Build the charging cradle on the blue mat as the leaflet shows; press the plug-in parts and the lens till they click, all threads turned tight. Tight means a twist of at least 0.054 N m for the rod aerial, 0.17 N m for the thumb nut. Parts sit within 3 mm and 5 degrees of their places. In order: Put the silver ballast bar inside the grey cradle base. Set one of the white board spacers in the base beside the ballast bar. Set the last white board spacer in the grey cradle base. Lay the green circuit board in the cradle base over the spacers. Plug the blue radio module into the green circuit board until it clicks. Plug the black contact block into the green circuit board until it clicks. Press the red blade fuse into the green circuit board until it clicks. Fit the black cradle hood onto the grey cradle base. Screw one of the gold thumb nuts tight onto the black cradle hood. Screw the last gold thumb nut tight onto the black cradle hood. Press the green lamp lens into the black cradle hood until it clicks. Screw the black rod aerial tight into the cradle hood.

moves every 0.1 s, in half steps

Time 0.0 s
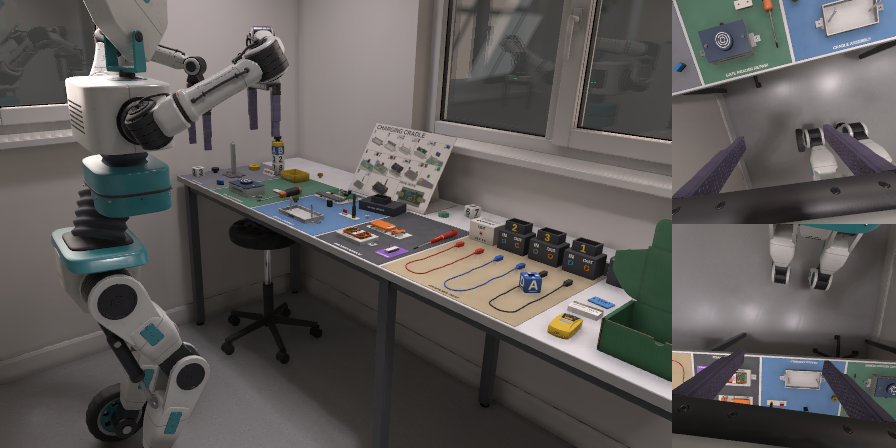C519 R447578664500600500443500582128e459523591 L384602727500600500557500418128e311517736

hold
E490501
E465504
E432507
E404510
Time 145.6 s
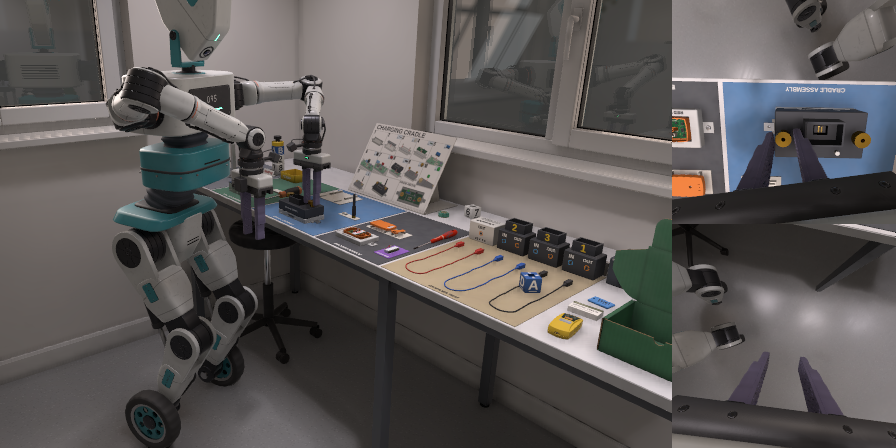C519 R446639605500600500566500425048e395538560 L481645703500600500418500557031e477556776

L500500500500394500500
L500500500500394500500e500502500
L500500500500394500500
L500500500501394502500
L500500500501394502500e500502500
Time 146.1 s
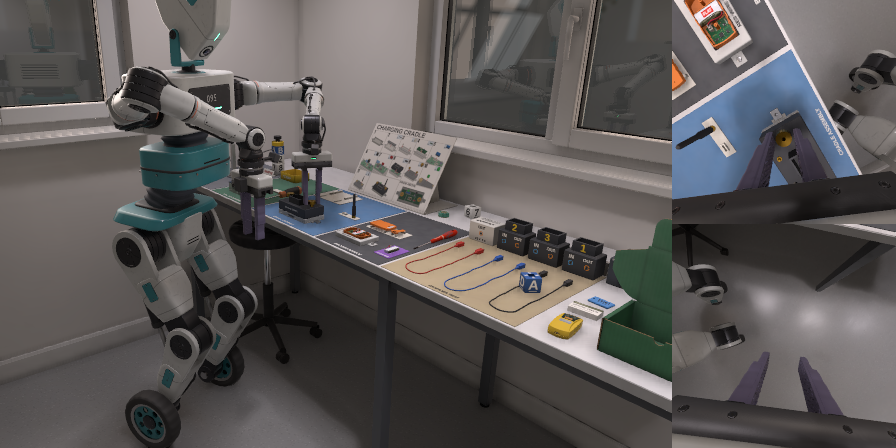C519 R445639605500600500566500425048e395538560 L481645703500600500408500460031e477557776

L500500500500394500500
L499500498500394500500
L500500500500392500500e498504501
L500500500500392500500
L500500500500394500500
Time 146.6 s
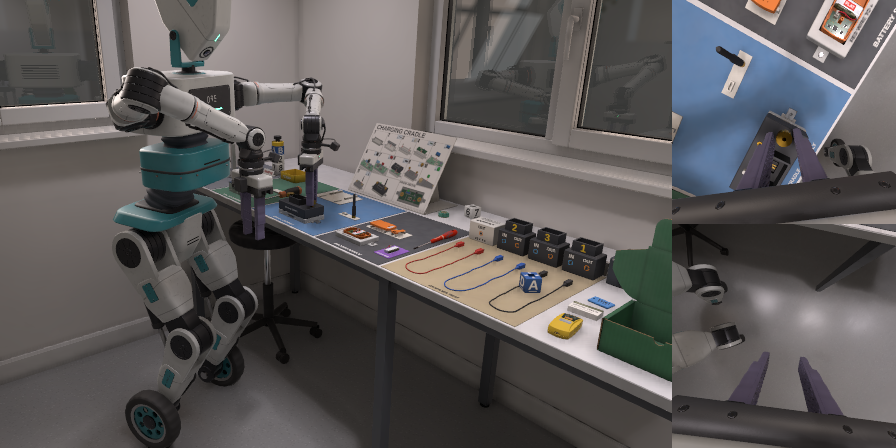C519 R445639605500600500566500425048e395538560 L481645703500600500486500401031e476558776

L500500500500394500500e501502502
L500500500500394500500
L500500500500394500500
L500500500500394500500e501502502
L500500500500394500500
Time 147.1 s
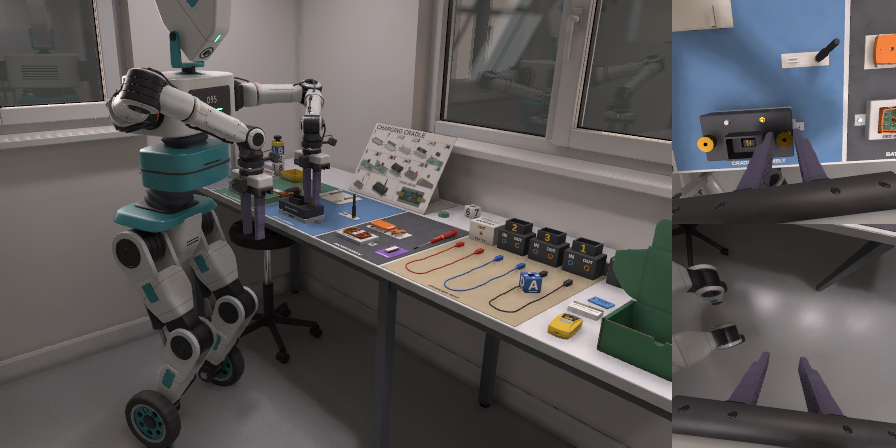C519 R445639605500600500566500425048e395538560 L481645703500600500577500436031e476559776

L500500500500400500479
L500500500500432500500
L500502500500470500500
L500500500500490500500
hold
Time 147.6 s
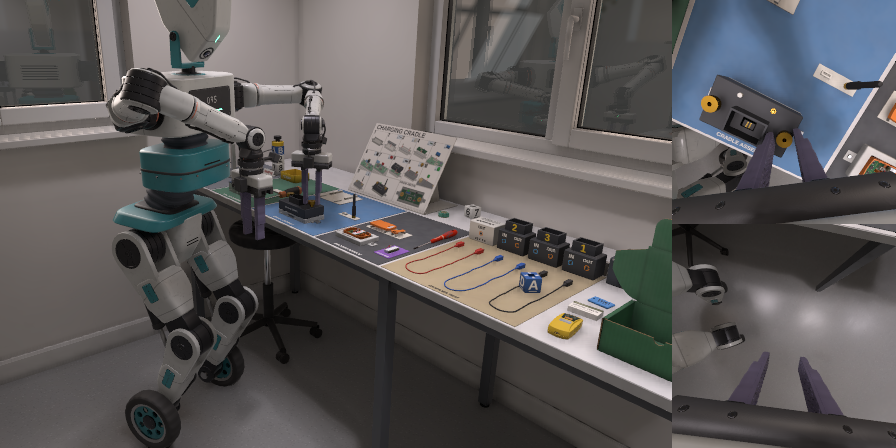C519 R445639605500600500566500425048e395538560 L481645703500600500597500474031e476561776

L500500500
hold
hold
hold
L498500501500546500500e501490502
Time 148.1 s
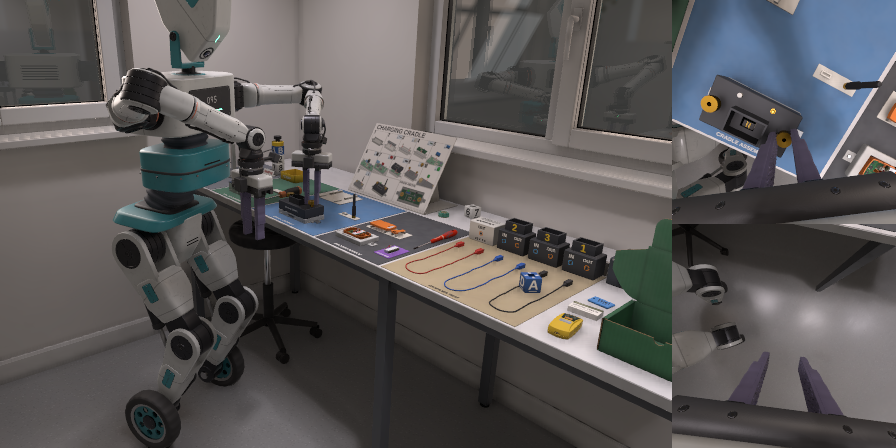C519 R445639605500600500566500425048e395539560 L481645703500600500595500469022e476561776

L498500501500592500500
L498500501500606500500
L498500501500608500500
L498500501500608500500e502494499
L498500501500608500500
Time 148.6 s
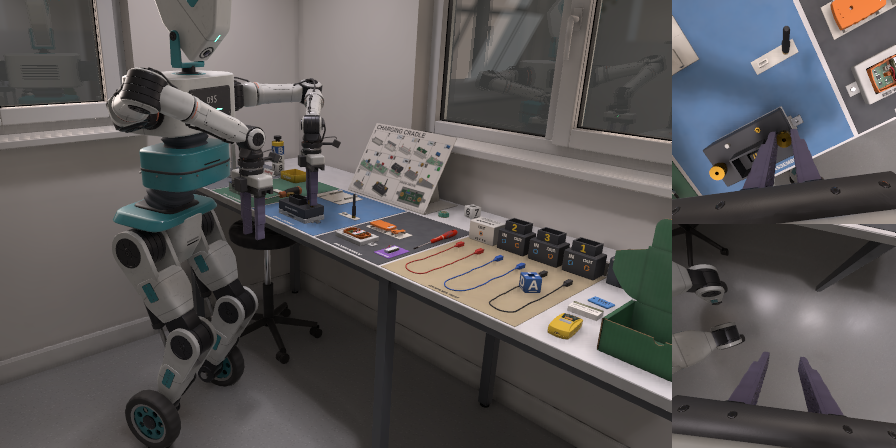C519 R446639605500600500566500425048e395538560 L481645703500600500525500403022e476559776

L498500501500608500500
Re501500502 L498500501500608500500e502492499
L498500501500610500500
L498500501500610500500
L498500501500608500500
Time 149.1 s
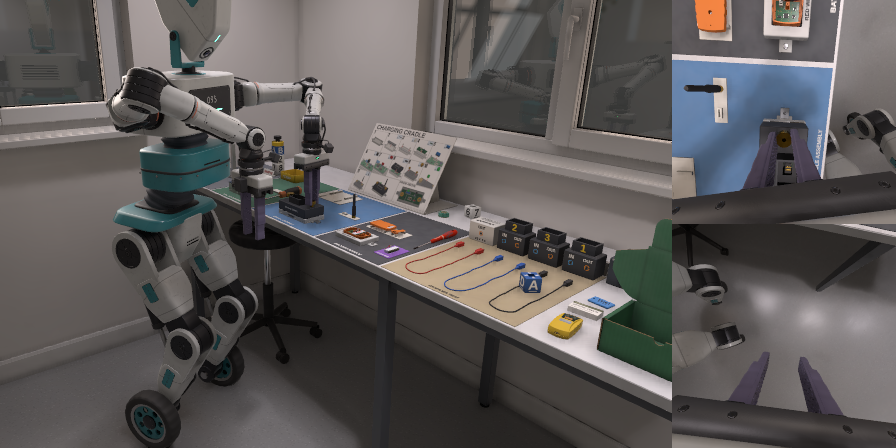C519 R446639605500600500566500425048e395538560 L481645703500600500430500429022e477558776

L498500501500608500500e501492497
L498500501500608500500
L499500503500608500500
L499500503500608500500
L499500503502608499500e501494495
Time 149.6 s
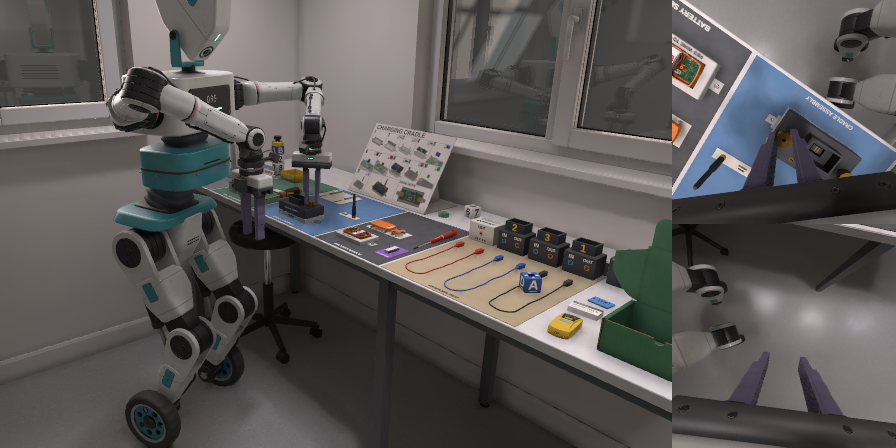C519 R446639605500600500566500425048e395538560 L481645703500600500403500524022e477557776

L499500503502608499500
L499500503500608500500
L499500503500608500500e501492497
L499500503500606500500
L501500502500606500500
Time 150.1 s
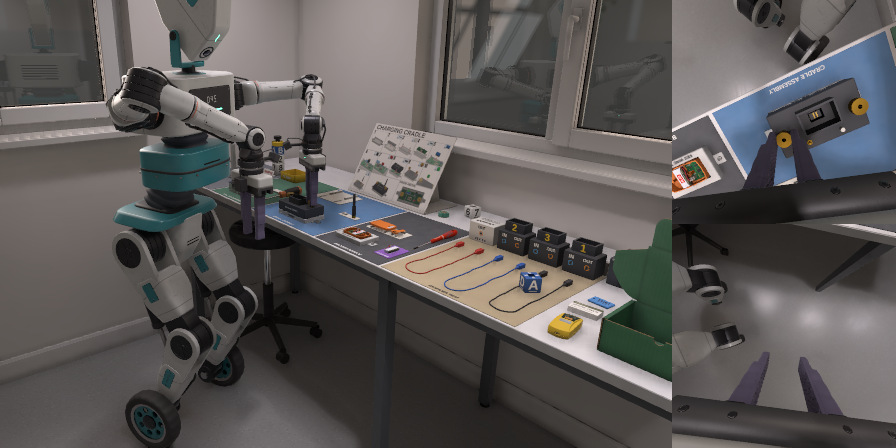C519 R446639605500600500566500425048e395538560 L481645703500600500470500595022e477555775

L501500502500608500500
L501500502500608500500e499494503
L501500502500608500500
L500500500500608500500
L500500500500606500510e501494497
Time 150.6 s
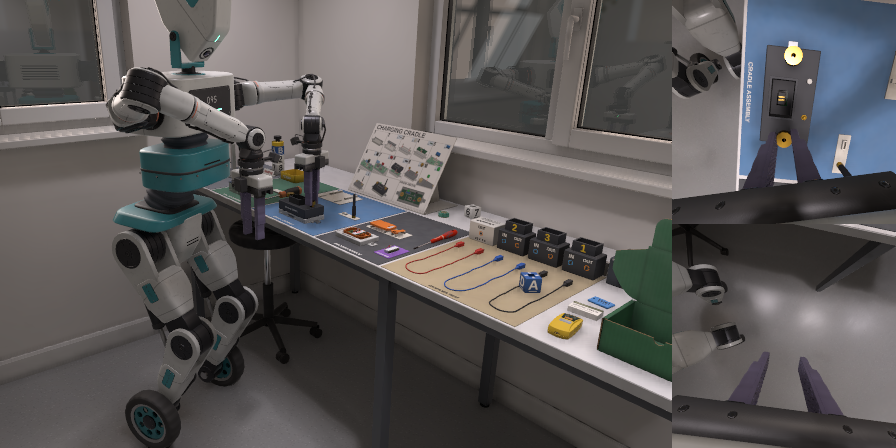C519 R446639605500600500566500425048e395538560 L481645703500600500566500575022e477555775

L500500500500606500509
L500500500500592500500
L500500500500518500500
L500500500500436500500e500500500
L500500500500400500500
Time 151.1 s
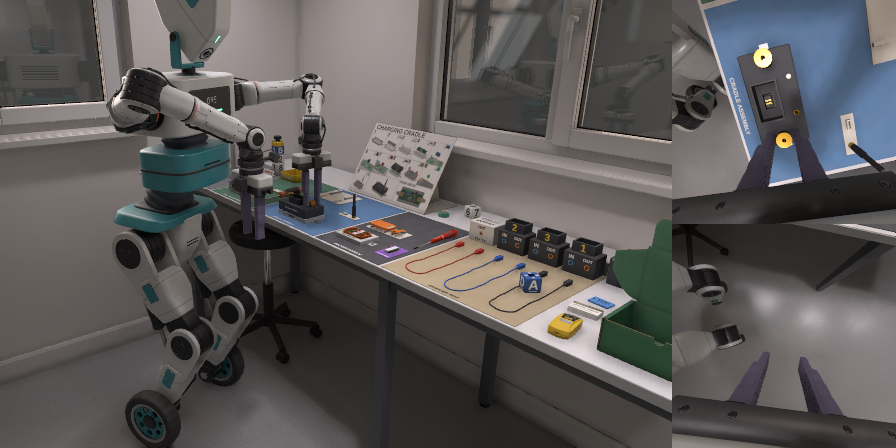C519 R446639605500600500566500425048e395538560 L481645703500600500576500565031e477554774

L500500500500394500500
L501500502500394500500e499502503
L501500502500394500500
L500500500500394500500
L500500500500394500500e500502496
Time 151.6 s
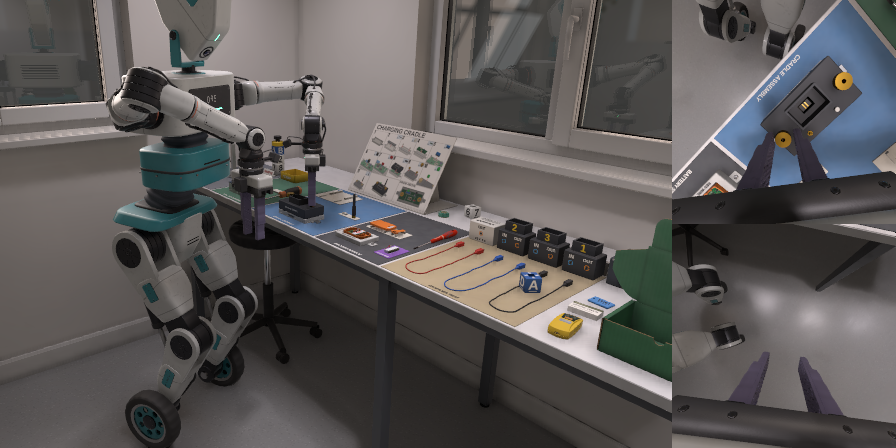C519 R446639605500600500566500425048e395538560 L481645704500600500485500599031e477556775

L499500498502394499500
L499500498502394499500
L500500500500392500500
L501500502500392500500e500500500
L500500500500394500500
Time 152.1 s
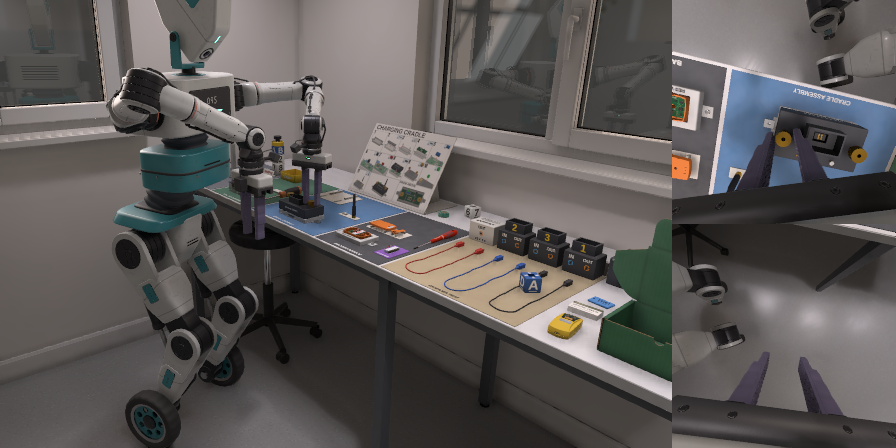C519 R446638605500600500566500425048e395538560 L481645703500600500408500539031e477556775

L499500498500394500500
L500500500500394500500e499502503
L500500500500394500500
L500500500500394500500
L500500500500394500500
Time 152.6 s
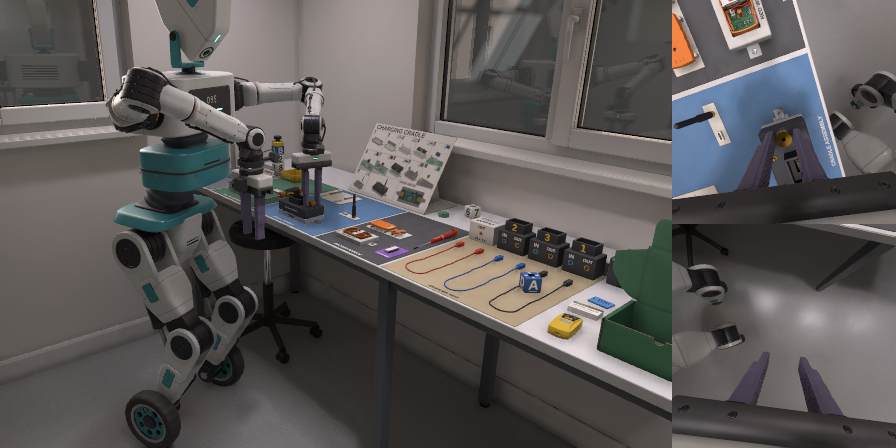C519 R445639605500600500566500425048e395538560 L481645703500600500418500442031e477558776

L500500500500394500500e499500503
L500500500500394500500
L500500500500394500500
L500500500500394500500e501504502
L500500500500394500500
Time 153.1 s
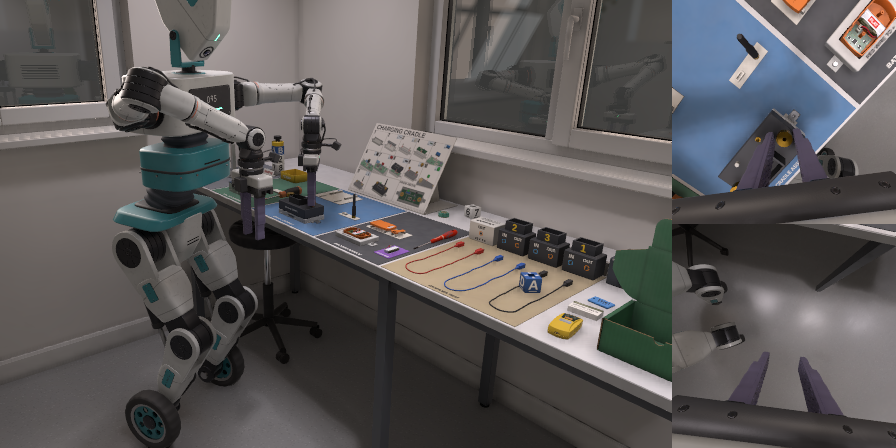C519 R446639605500600500566500425048e395538560 L481645703500600500506500400031e476559776

L500500500500394500500
L500500500500394500500e501502502
L500500500500394500500
L500500500500394500500
L500500500500400500479e501498502
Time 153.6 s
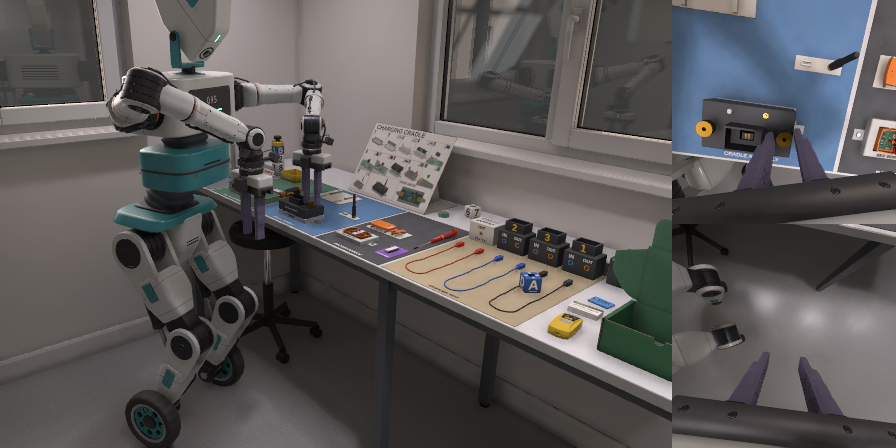C519 R445639605500600500566500425048e395538560 L481645703500600500588500452031e476560776

L500502500500432500500
L500500500500468500500
hold
hold
L498500501500500500500
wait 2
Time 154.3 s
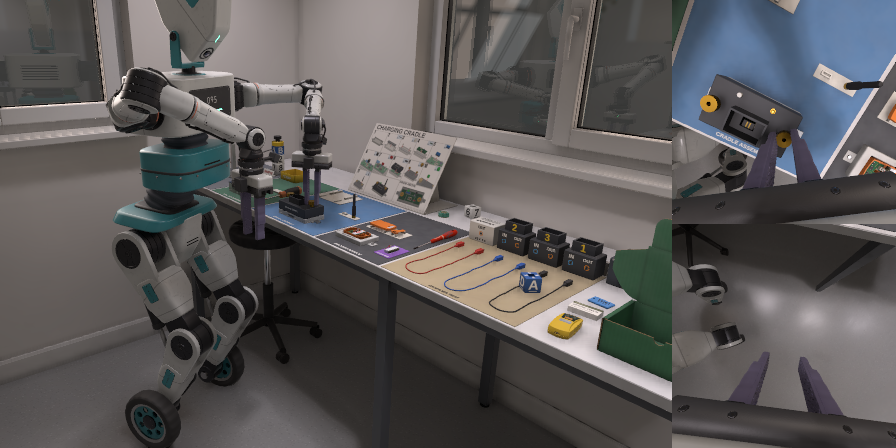C519 R446639605500600500566500425048e395538560 L481645703500600500597500474022e476560776

L498500501500546500500
L498500501500592500500
L498500501500608500500
L498500501500610500500e501494502
L498500501500612500500
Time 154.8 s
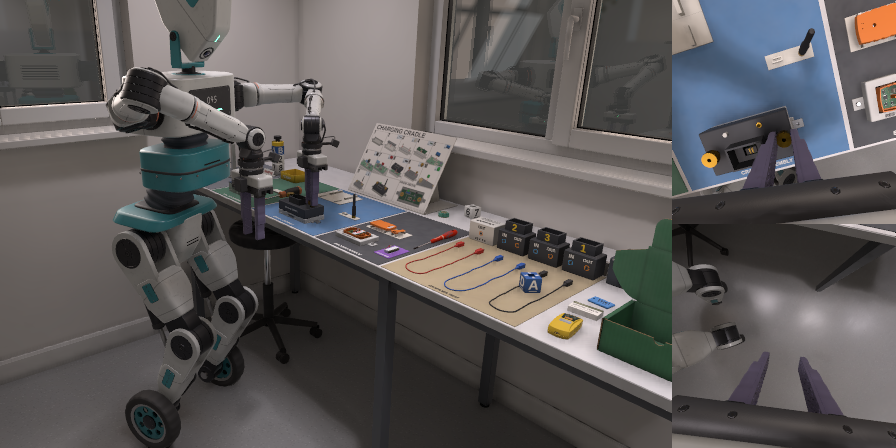C519 R446639605500600500566500425048e395538560 L481645703500600500544500410022e476559776

L498500501500612500500
Re500502500 L498500501500610500500e500492500
L498500501500608500500
L498500501500610500500
L498500501500610500500
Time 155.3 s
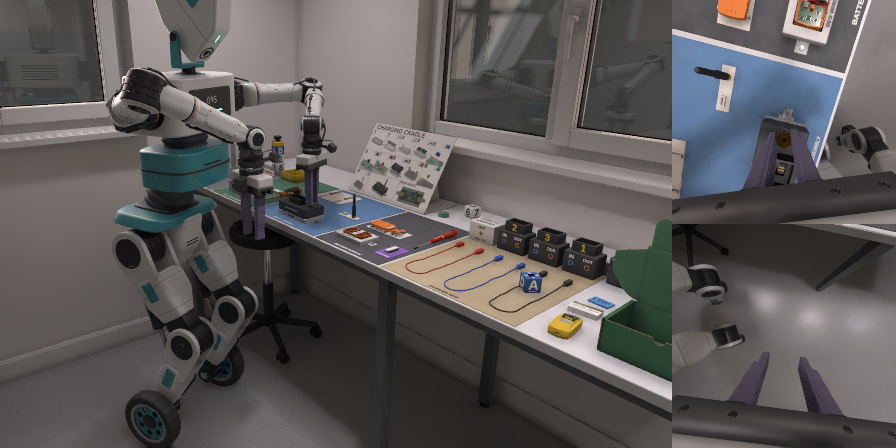C519 R446639605500600500566500425048e395538560 L481645703500600500444500417022e477558776

L498500501500610500500e500490500
L498500501500610500500
L498500501500610500500
L498500501500610500500
L498500501500610500500e500492500
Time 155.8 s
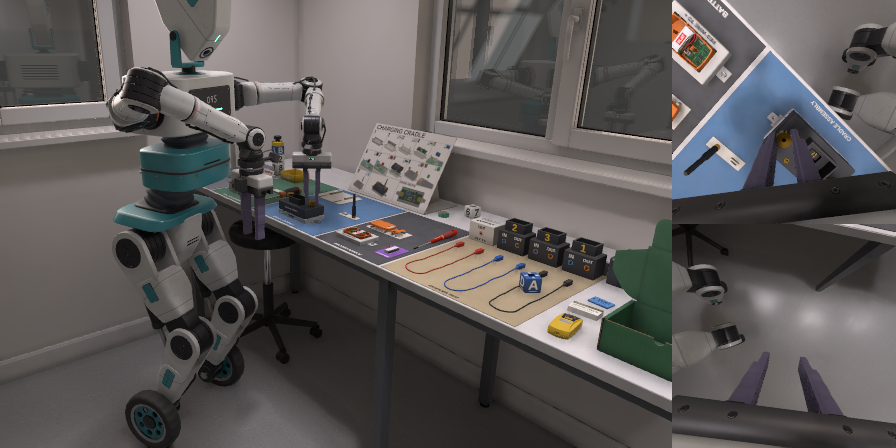C519 R446639605500600500566500425048e395538560 L481645703500600500400500506022e477557775

L499500503500610500500
L499498503500610500500
L499498503502606499500
L499500498500472500500e501498502
hold
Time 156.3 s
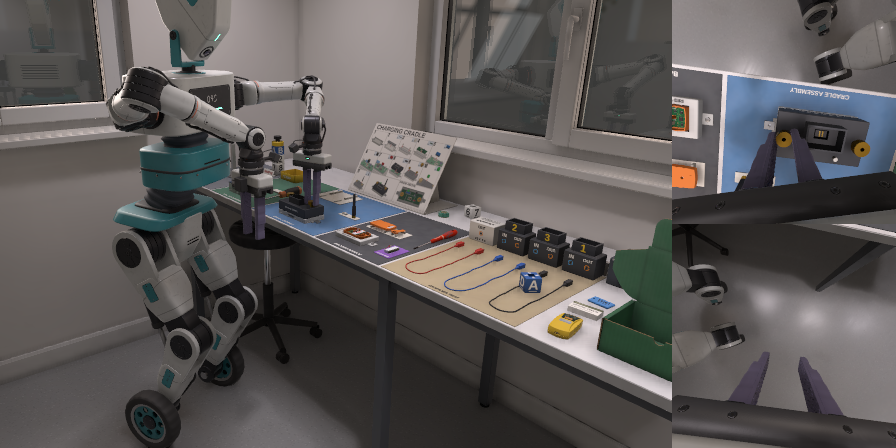C519 R446639605500600500566500425048e395538560 L481645703500600500412500548023e477556775

hold
hold
hold
L501500502500546500500
L501500502500592500500
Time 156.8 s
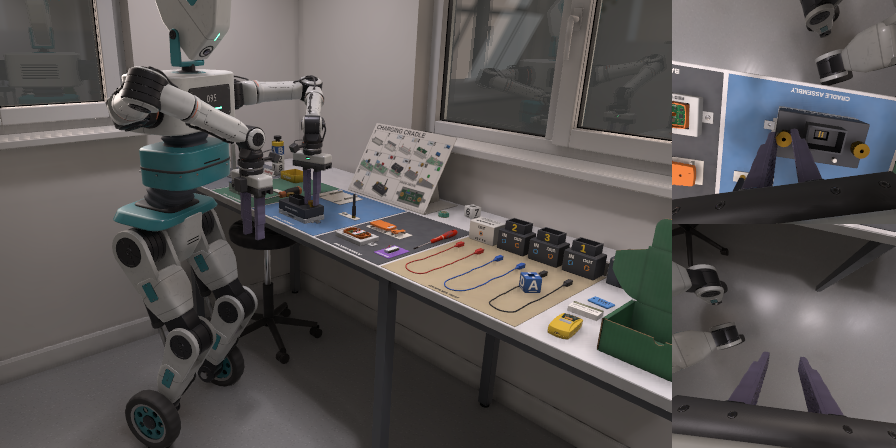C519 R445639605500600500566500425048e395538560 L482645703500600500422500562024e477556776

L500500500500610500500
L497500499502612499500e503492494
L497500499500612500500
L498500501500602500508
L501500502500564500500
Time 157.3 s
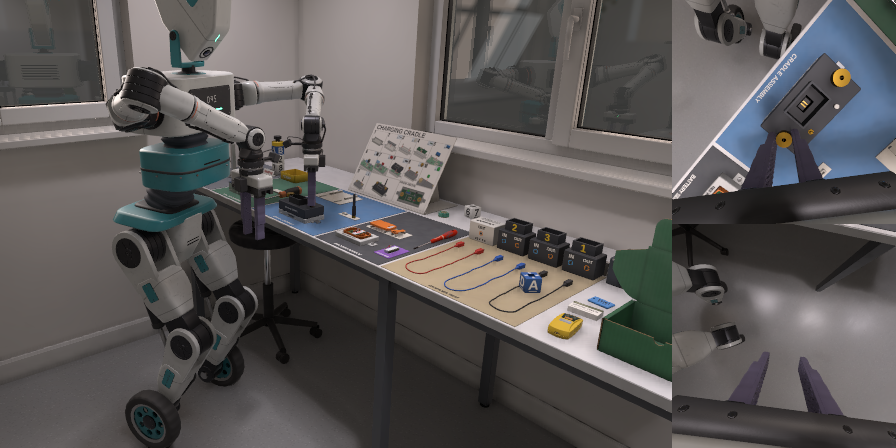C519 R445639605500600500566500425048e395538560 L481645703500600500507500600024e477556775

hold
hold
L500496500
L500474500
L500450504
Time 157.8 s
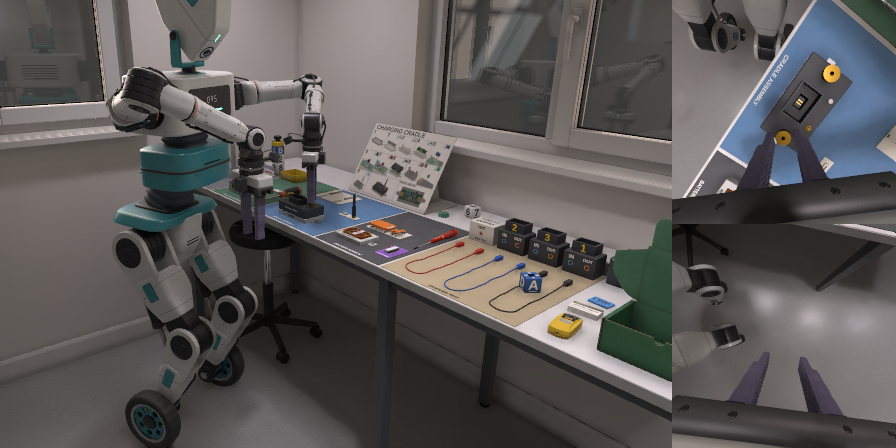C519 R446639605500600500566500425048e395538560 L481641704500600500511500599031e477555775

L497434527e474474536
L494432557e454476561
L491452584
L487474602
L488486606
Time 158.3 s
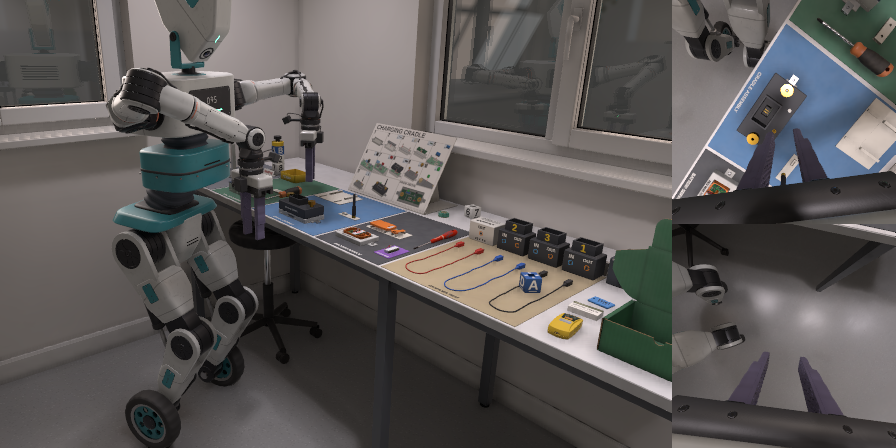C519 R446639605500600500566500425048e395538560 L479628724500600499511501599031e461553794

L488488599
L490490575
L494494550
L499498526
hold
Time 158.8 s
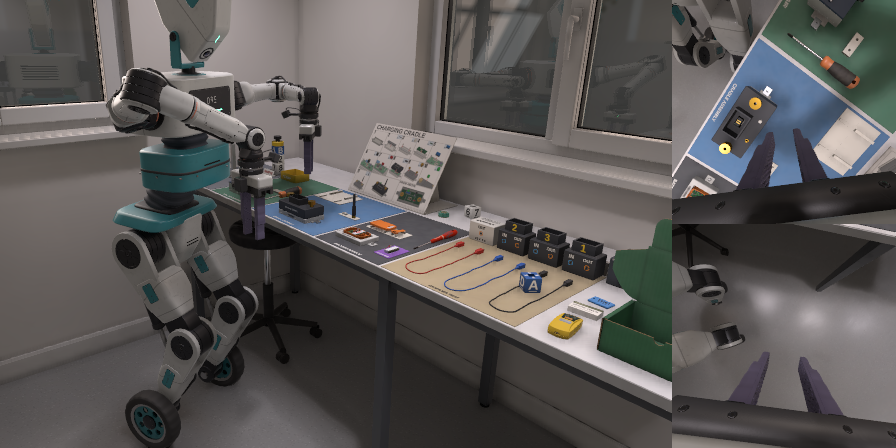C519 R445639605500600500566500425048e395538560 L477626739500600500511500599031e444560806

hold
hold
B502500497
B507500488
B514500475
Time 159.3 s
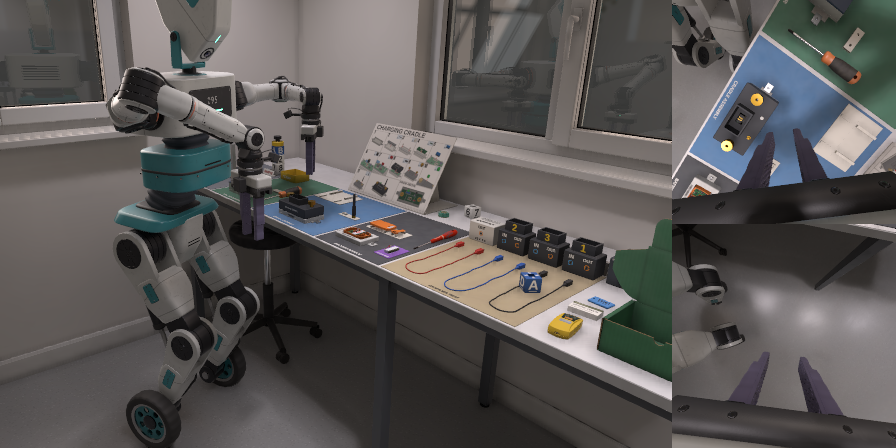C519 R445639602501600500564500424048e394538559 L480626735500600500514500599031e447560804

R501502497 L502500496500502500500 B522499461
B528499450
B533498441
B537498434
R499500498 B540497430
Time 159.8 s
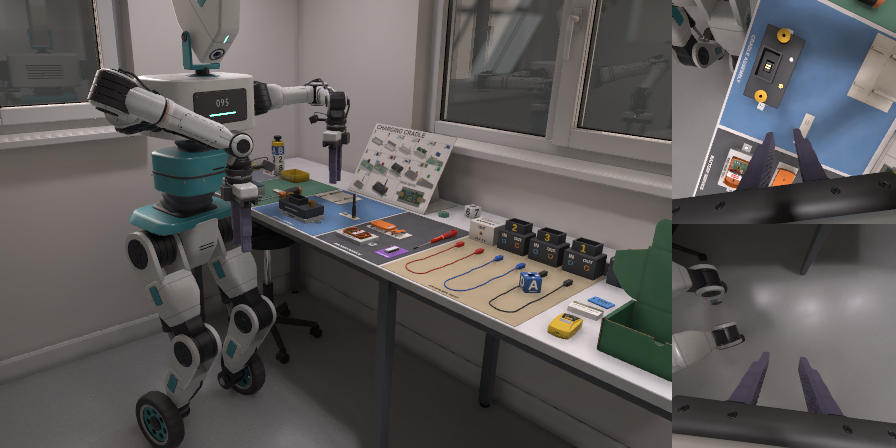C519 R440639580501600500546500411048e382538549 L503626702500600500536500593031e483560779

B541497427
B540497427
L498500499 B538498431
B536498437
B532498444
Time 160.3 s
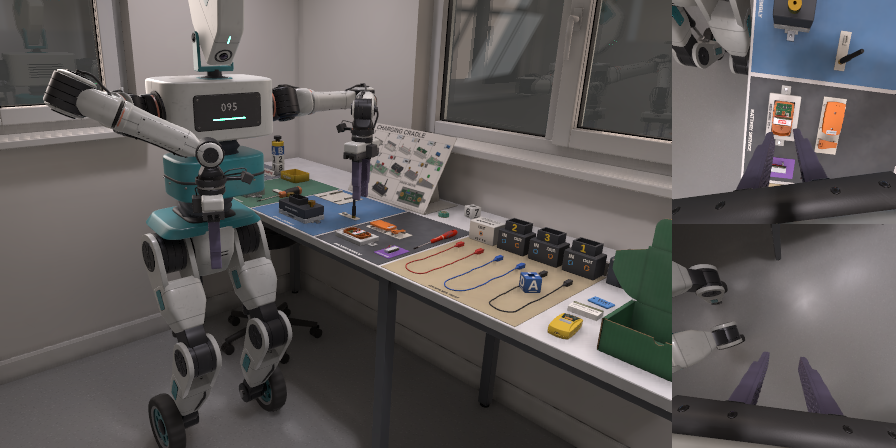C519 R428639555500600500521500402048e363538541 L521626656500600500559500581031e523560735

B526498453
R499500502 B519499464
L500500504 B512500477
hold
R504498502 B503500500
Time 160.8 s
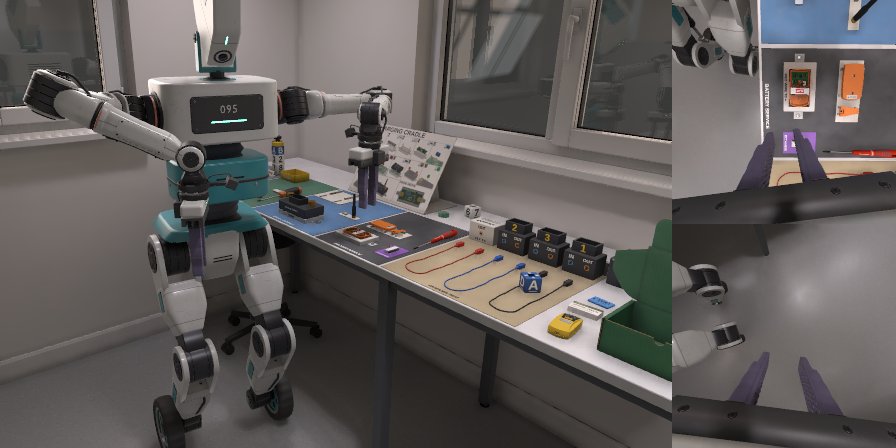C519 R422639547500600500512500401048e354539538 L524627639500600500566500575031e536560713

B508500503
R501502498 B515500504
B522500505
B529500506
B535500508
